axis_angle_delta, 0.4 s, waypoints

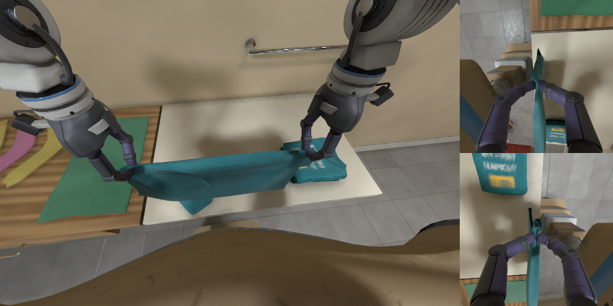R 252 -204 1097, -11 0 -99, -99 0 11, 0, tips 0 -10 144, 0 7 144. L 253 175 1100, -10 0 -99, 99 0 -10, 0, tips 0 9 144, 0 -7 144. Base. Head -7 57. Camera 88 -9 1381, 53 -7 -84, -12 -99 0

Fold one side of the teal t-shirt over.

right position: 3.0 0.0 -2.9; rotation: 0.09 -1.00 0.01 1.3; gripper: 0.0; thumb: 0.0 2.1 -1.2; index: 0.0 -3.0 -1.9
left position: 3.0 0.1 -2.9; rotation: -0.13 -0.99 -0.01 1.3; gripper: 0.0; thumb: 0.0 -2.1 -1.2; index: 0.0 3.0 -1.9
